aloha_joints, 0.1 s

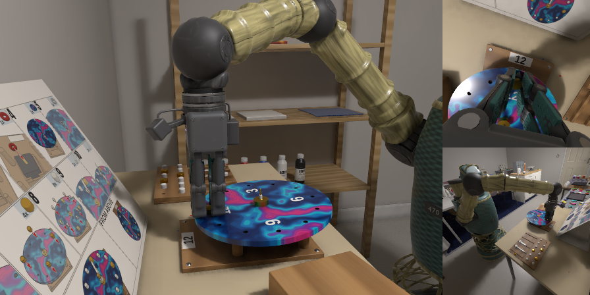R joints 135 0 47 72 -32 -76 51, 798 126 72, 0 0 -100, -10 -100 0, 14. Torso joints 247. Camera 889 598 284, -23 -94 -25, -97 24 -2
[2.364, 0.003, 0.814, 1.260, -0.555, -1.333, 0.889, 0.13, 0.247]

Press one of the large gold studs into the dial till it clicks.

[2.358, 0.001, 0.808, 1.272, -0.557, -1.321, 0.893, 0.05, 0.246]
